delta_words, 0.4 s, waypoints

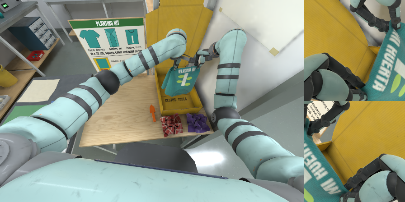R 249 379 477, 0 100 0, -35 0 94, 2, tips 14 28 105, 19 42 105, 4 43 106. L 128 378 464, 0 100 0, -33 0 -94, 2, tips 12 -31 106, 18 -45 106, 3 -47 105. Base. Head 7 55. Camera 1480, 0 84 54, 100 0 0

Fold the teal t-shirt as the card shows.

R right 2 down 1 tipaway 0 close 2t500519493i498490496m500494497 L right 2 close 2t502479492i498514494m501505497 B500500500
